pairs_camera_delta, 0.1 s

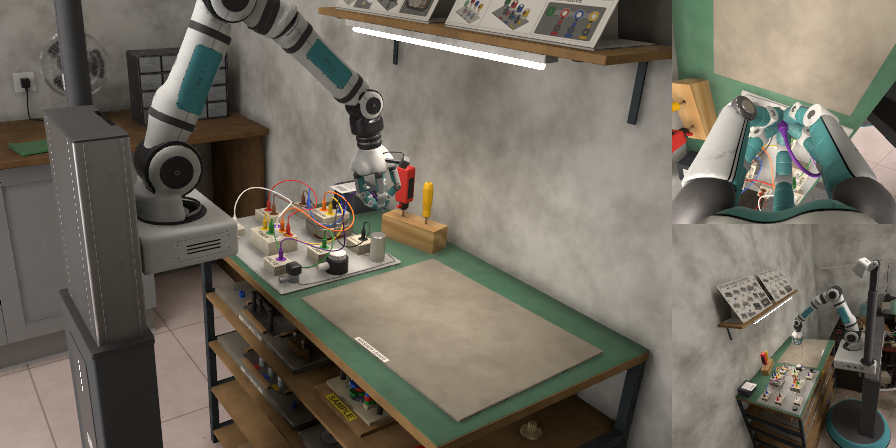R 103 -51 1656, 15 90 41, -99 11 13, 4, tips 0 -14 143, 10 -4 145, 5 6 143, -5 7 143, -11 -3 146. Base. Camera 817, 2 -92 -38

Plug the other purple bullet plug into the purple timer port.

position x=-52 y=-40 z=+5 rotation rx=+1.6 ry=-7.5 rz=-2.6 grip=+26 thumb thumb_x=+0 thumb_y=+25 thumb_z=-19 index index_x=-41 index_y=+15 index_z=-45 middle middle_x=-23 middle_y=-30 middle_z=-38 ring ring_x=+22 ring_y=-31 ring_z=-38 little little_x=+42 little_y=+13 little_z=-47 | base forward=+0 left=+0 turn_left=+0.0
